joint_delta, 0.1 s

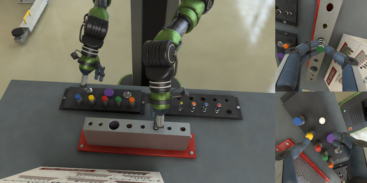R joints -4 -14 107 -21 -58 -147, 437 -231 105, 0 0 -100, -91 41 0, 55, tips 0 -36 146, 12 35 147, -12 35 147. L joints -22 25 72 -20 -65 -146, 638 24 178, -5 -1 -100, 99 14 -5, 11, tips 0 15 145, 12 -13 146, -12 -13 146. Torso joints 762. Base. Camera 1093 -9 861, -64 -4 -77, -7 100 0

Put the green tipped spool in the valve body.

R500500500500500500501t500500500i500500500m500500500 L500500497500503502489t500495498i500504499m500505498 B500500500
